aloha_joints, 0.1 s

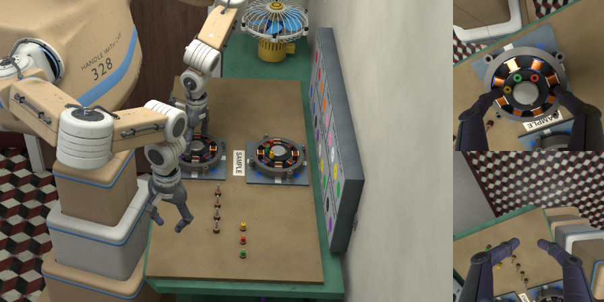R joints 105 38 -118 117 -68 2 -6, 342 -272 986, 0 0 -100, -99 14 0, 30, tips 0 -23 146, 0 23 146. L joints 84 9 -115 110 -68 -14 93, 274 122 892, 0 1 -100, 12 99 1, 91, tips 0 52 146, 0 -56 147. Torso joints 605. Base. Camera 713 -1142 2049, -20 72 -66, 96 29 3
[1.472, 0.155, -2.005, 1.927, -1.185, -0.252, 1.627, 0.72, 0.000, 0.052, 0.146, 0.000, -0.056, 0.147, 1.825, 0.671, -2.056, 2.034, -1.190, 0.030, -0.105, 0.23, 0.000, -0.023, 0.146, 0.000, 0.023, 0.146, 0.605, 0.000, 0.000, 0.000]

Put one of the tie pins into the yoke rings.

[1.472, 0.155, -2.005, 1.927, -1.185, -0.251, 1.627, 0.73, 0.000, 0.054, 0.146, 0.000, -0.054, 0.147, 1.826, 0.671, -2.056, 2.034, -1.190, 0.030, -0.105, 0.24, 0.000, -0.024, 0.146, 0.000, 0.024, 0.147, 0.605, 0.000, 0.000, 0.000]
